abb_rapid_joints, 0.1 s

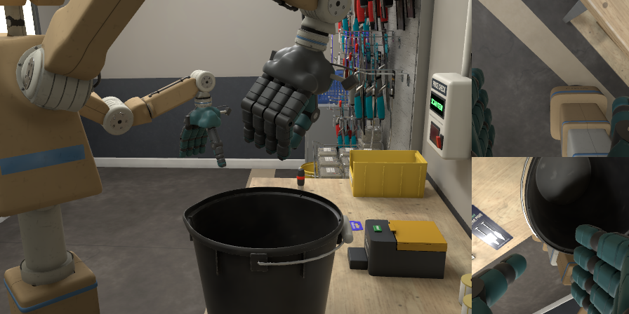R joints -20 136 95 -33 80 -16, 362 -478 1275, -21 20 -96, -97 -19 17, 61, tips 0 -45 180, 43 42 183, 14 42 183, -14 42 183, -43 42 183. L joints 51 14 60 16 -109 98, 653 241 1024, 0 0 -100, 0 -100 0, 156, tips 0 97 180, 43 -93 183, 14 -93 183, -14 -93 183, -43 -93 183. Torso joints 659. Camera -260 -1159 1514, 57 77 -29, 79 -61 -3
T_ROB_R: MoveAbsJ [-19.8,135.9,94.9,-33.2,80.3,-15.5], vmax, fine, tool0;
T_ROB_R: g_MoveTo 61.2;
T_ROB_R: Set_thumb [0.0,-45.4,180.0];
T_ROB_R: Set_index [42.7,41.6,183.3];
T_ROB_R: Set_middle [14.2,41.6,183.3];
T_ROB_R: Set_ring [-14.2,41.6,183.3];
T_ROB_R: Set_little [-42.7,41.6,183.3];
T_ROB_L: MoveAbsJ [50.8,13.9,60.2,16.0,-109.2,98.1], vmax, fine, tool0;
T_ROB_L: g_MoveTo 156.4;
T_ROB_L: Set_thumb [0.0,96.6,180.2];
T_ROB_L: Set_index [42.7,-93.4,183.4];
T_ROB_L: Set_middle [14.2,-93.4,183.4];
T_ROB_L: Set_ring [-14.2,-93.4,183.4];
T_ROB_L: Set_little [-42.7,-93.4,183.4];
Set_torso [659.4];

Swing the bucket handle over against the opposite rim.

T_ROB_R: MoveAbsJ [-23.5,136.4,91.1,-32.2,81.3,-30.7], vmax, fine, tool0;
T_ROB_R: g_MoveTo 62.4;
T_ROB_R: Set_thumb [0.0,-45.9,180.0];
T_ROB_R: Set_index [42.7,42.3,183.2];
T_ROB_R: Set_middle [14.2,42.3,183.2];
T_ROB_R: Set_ring [-14.2,42.3,183.2];
T_ROB_R: Set_little [-42.7,42.3,183.2];
T_ROB_L: MoveAbsJ [50.8,14.0,60.1,16.0,-109.2,98.1], vmax, fine, tool0;
